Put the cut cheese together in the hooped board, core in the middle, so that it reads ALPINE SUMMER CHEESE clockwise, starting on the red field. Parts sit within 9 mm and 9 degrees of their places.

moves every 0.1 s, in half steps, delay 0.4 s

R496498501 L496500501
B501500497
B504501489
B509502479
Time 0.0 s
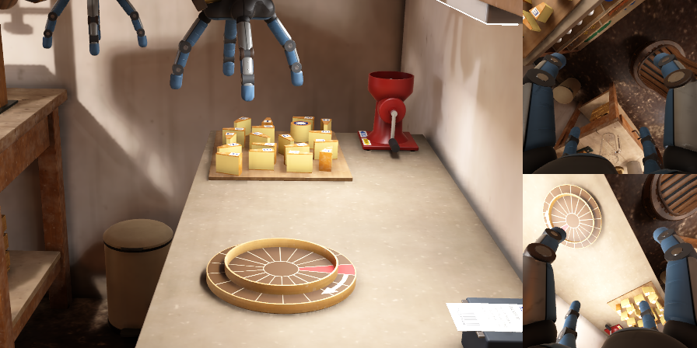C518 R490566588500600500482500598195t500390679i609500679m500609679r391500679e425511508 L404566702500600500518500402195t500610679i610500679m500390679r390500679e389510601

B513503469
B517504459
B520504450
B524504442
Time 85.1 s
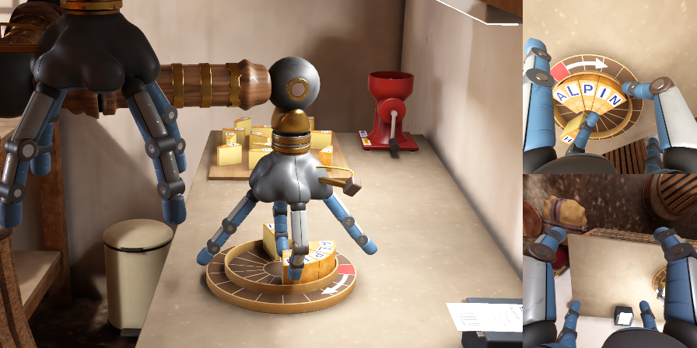C518 R457566442500600500565500576195t500390679i609500679m500609679r391500679e354511442 L512626530500600500517500401068t500544679i637500665m500457679r361500663e407553524

L490494592501474502500i505500496
L489498613501466502500i505500496r498500498
L489500626500462500500e528502503
L488500630500462500500e535498503
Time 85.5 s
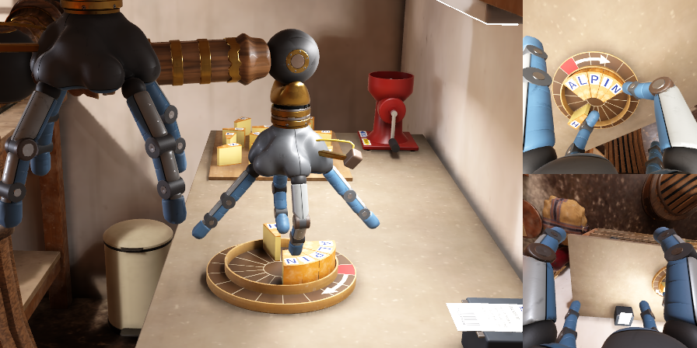C518 R457566442500600500565500576195t500390679i609500679m500609679r391500679e354511442 L511616537501600500524499403068t500544679i641500662m500456679r356500659e407548524

L486500629503462501500e542502505
L486500629503462501500e549508507
L488500630503462501500e558506508
L488502630501462502500e572504514
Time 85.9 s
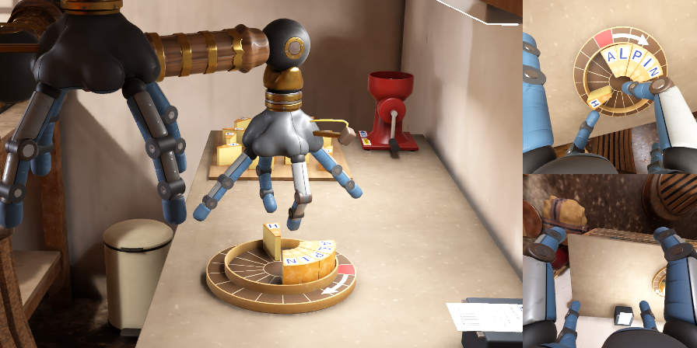C518 R458566442500600500565500576195t500390679i609500679m500609679r391500679e354511442 L509615559501600499546499411068t500544679i645500658m500456679r354500658e412547524

L488500628500462500500e575504517
L488500630502462499500e584504525
L488502630503462501500
L488500628503462501500
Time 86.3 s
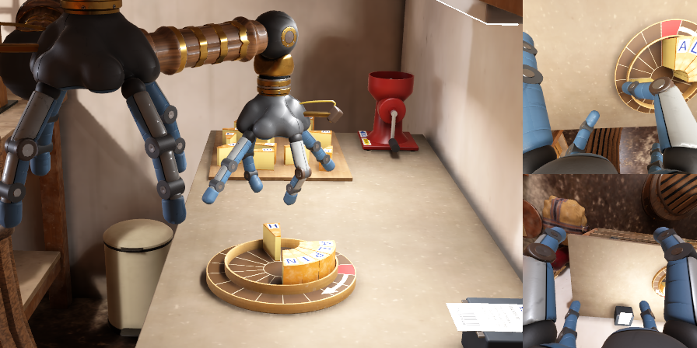C518 R457566442500600500565500576195t500390679i609500679m500609679r391500679e354511442 L506616591500600499572499431068t500544679i646500658m500456679r354500658e425548527

L488500628503464501500
L488500628500464500500
L488500628500462500500e608500565
L488500628503462501500e605496577
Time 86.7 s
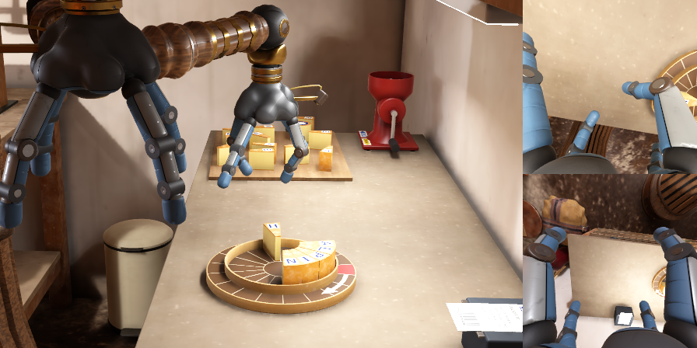C518 R457566442500600500565500576195t500390679i609500679m500609679r391500679e354511442 L504616615501600499588499452068t500544679i646500658m500456679r354500658e445548534

L488498628503462501500
L486498629502462499500
L485500627502462499500
L487500626502462499500
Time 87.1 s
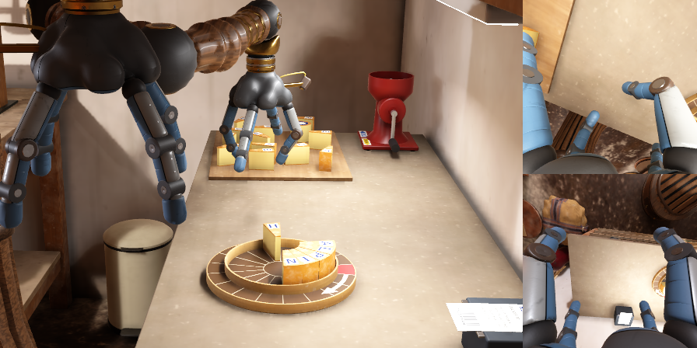C518 R458565443500600500565500576195t500390679i609500679m500609679r391500679e354511442 L501616644500600499598499479068t500544679i646500658m500456679r354500658e471547549

L487500626502462499500e575500612
L485498627500462500500
L484498625502464499500
L486498625502464499500
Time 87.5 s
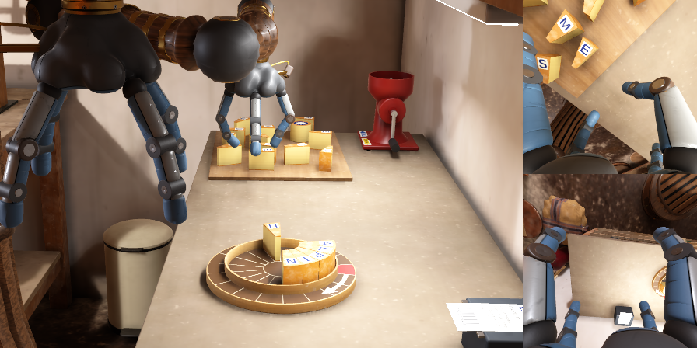C518 R458565443500600500565500576195t500390679i609500679m500609679r391500679e354511442 L498616672500600499600500509068t500544679i646500658m500456679r354500658e493548573

L486498625502462499500e538502620
L485498627502462499500e530498616
L486500625502462499500e520496620
L486500625502462499500
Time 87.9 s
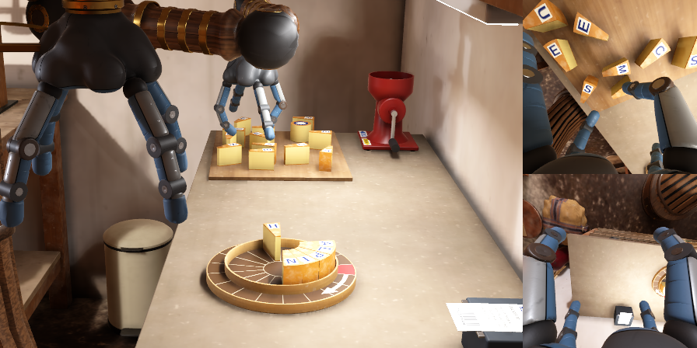C518 R458565443500600500565500576195t500390679i609500679m500609679r391500679e354511442 L495616700500600499593500537068t500544679i646500658m500456679r354500658e507548602

L486498625504464499500
L486498625504464499500
L486502618502464499500e491496608
L488510605502468499500
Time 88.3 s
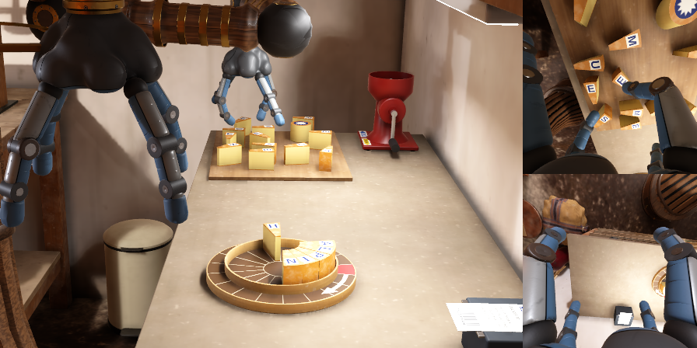C518 R458565443500600500565500576195t500390679i609500679m500609679r391500679e354511442 L493616728500600498578501563068t500544679i646500658m500456679r354500658e512547632

L492518578504476499500
L496522546503486497500
L499520517
hold
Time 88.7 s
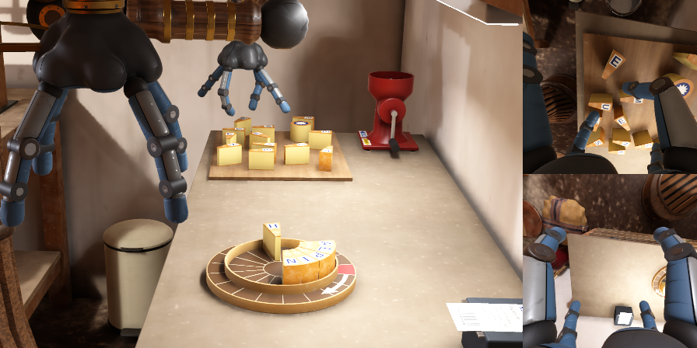C518 R458566443500600500565500576195t500390679i609500679m500609679r391500679e354512442 L490617755499600498557502582068t500544679i646500658m500456679r354500658e510547658

L501500497502500499500
hold
hold
hold
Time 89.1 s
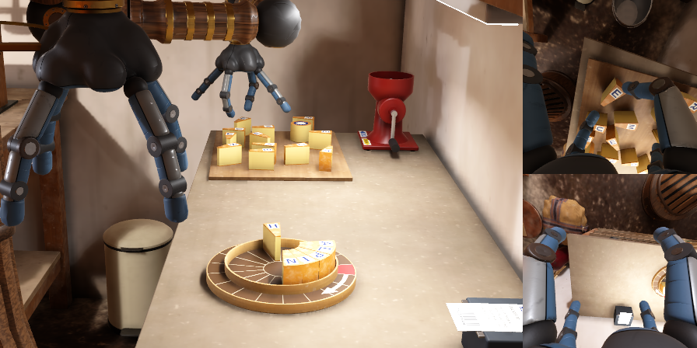C518 R458565443500600500565500576195t500390679i609500679m500609679r391500679e354512442 L489622764500600499549501587068t500544679i646500658m500456679r354500658e508550664

hold
L497498497
hold
hold
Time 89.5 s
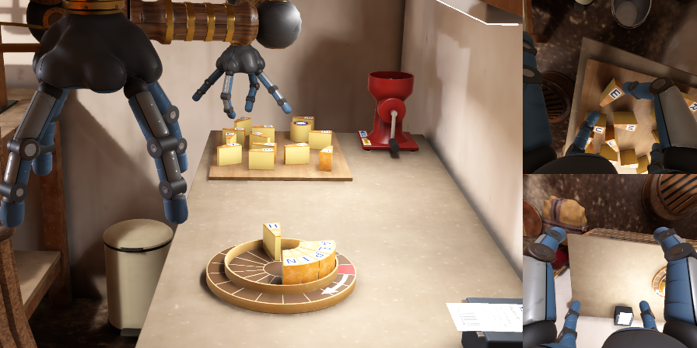C518 R458565443500600500565500576195t500390679i609500679m500609679r391500679e354512442 L489622764500600500549500587068t500544679i646500658m500456679r354500658e509550663

L496498499
hold
L497500499
L500510500
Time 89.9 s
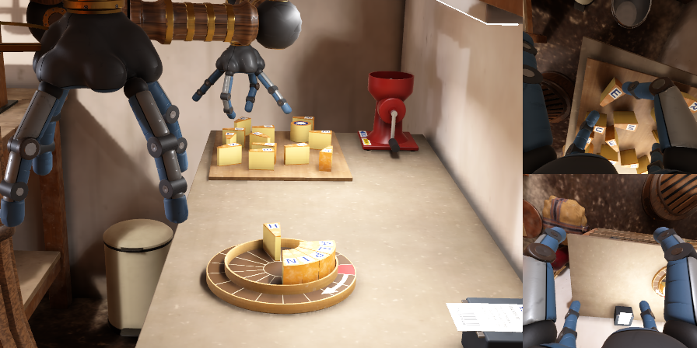C518 R458565443500600500565500576195t500390679i609500679m500609679r391500679e354512442 L489622764500600500549500587068t500544679i646500658m500456679r354500658e509550663

L502522499
L500526500
L499524498
L497518499
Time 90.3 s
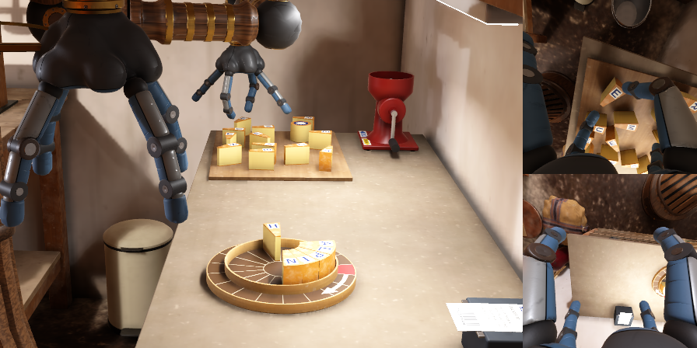C518 R458565443500600500565500576195t500390679i609500679m500609679r391500679e354512442 L489622764500600500549500587068t500544679i646500658m500456679r354500658e509550663

L497510499
hold
hold
hold
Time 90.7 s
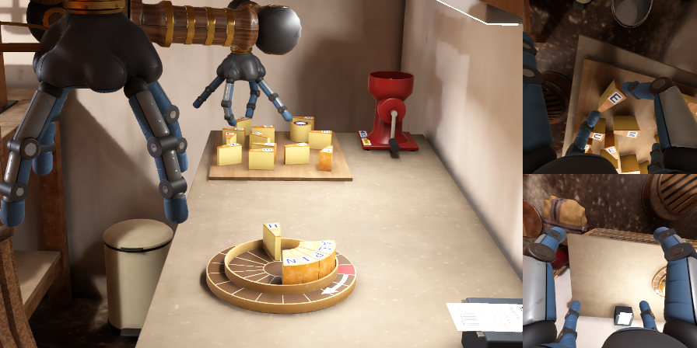C518 R458565443500600500565500576195t500390679i609500679m500609679r391500679e354512442 L490628764500600500549500587068t500544679i646500658m500456679r354500658e508554663

Lt500495500m500505500
hold
Lt500495500m500505500
Lt500495500m500505500
Lt500499500m500505500
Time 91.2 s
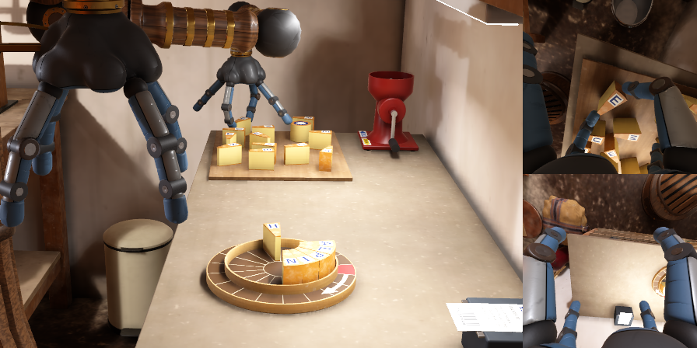C518 R458565443500600500565500576195t500390679i609500679m500609679r391500679e354512442 L490629764500600500549500587066t500543679i646500658m500457679r354500658e508554663

Lt500497498i499500501m500504498r501500501
Lt500494497i495500504m500508496r506500505
Lt500491496i493500506m500511495r507500506
L498488501i492500506r508500506
L498472501i492500506r508500506
L496448499i492500506m500511496r508500506e504472492
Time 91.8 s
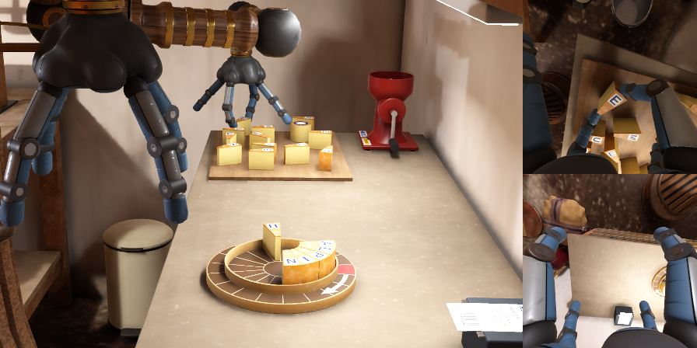C518 R458565443500600500565500576195t500390679i609500679m500609679r391500679e354512442 L490629764500600500549500587056t500538679i645500659m500462679r356500659e508554663

L496424499i492500505r508500505e503458497
L497418492500502500500i492500505r508500505e504456488
L498432482501506502500i492500505r508500505e505466477
L501458453500516500500i492500505r508500505
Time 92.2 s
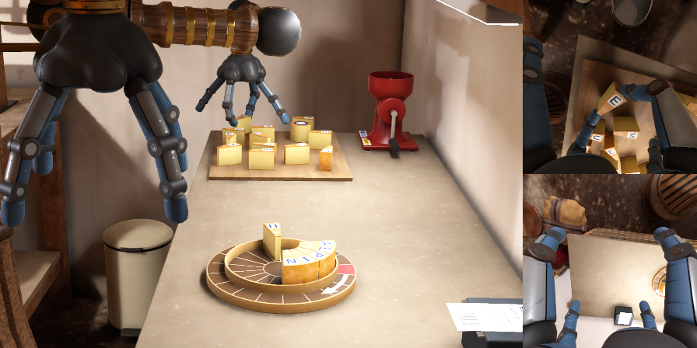C518 R458565443500600500565500576195t500390679i609500679m500609679r391500679e354512442 L490625764500600500549500587055t500538678i636500666m500463678r364500666e509551663

L505482418500530500500i491500505r509500505
L505496389498538501500
L507498374498542501500e509504375
L507498369499544503500i496500501r503500501e502500365
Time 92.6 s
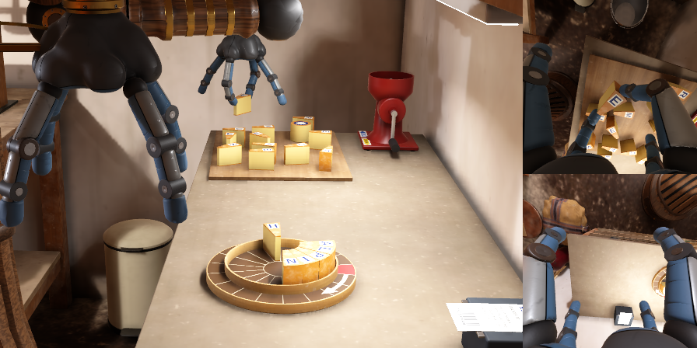C518 R458565443500600500565500576195t500390679i609500679m500609679r391500679e354512442 L490610761500600501553499585055t500538678i626500672m500463678r374500672e510543657

L505500370499546503500e492500361
L505500370498546501500e483502365
L507500367498544501500e473506360
L507498367498544501500e462506359
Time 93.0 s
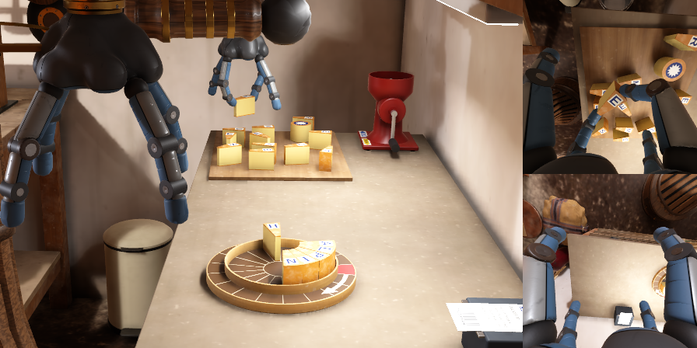C518 R458566443500600500565500576195t500390679i609500679m500609679r391500679e354511442 L492609736501600501575499566055t500538678i619500676m500463678r382500676e512544631

L507498369496546501500e453502364
L507500369496546501500e442502361
L509498368498546501500e429504361
L507498369498544501500e418504365
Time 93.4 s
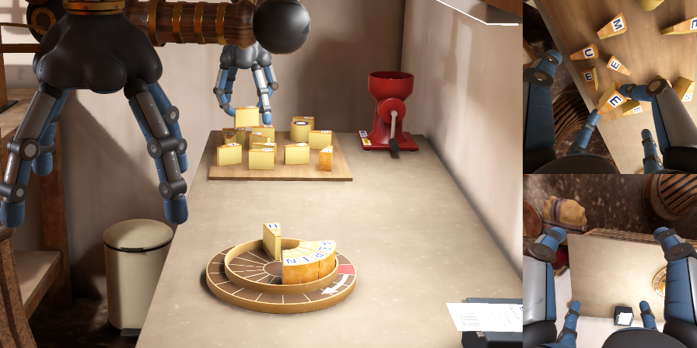C518 R458565443500600500565500576195t500390679i609500679m500609679r391500679e354511442 L494609707500600501593499536055t500538678i616500677m500463678r384500677e506544600

L507498369498544501500e407502373
L507500369498546501500e397502380
L507500369499546503500e390502389
L507498369499544503500
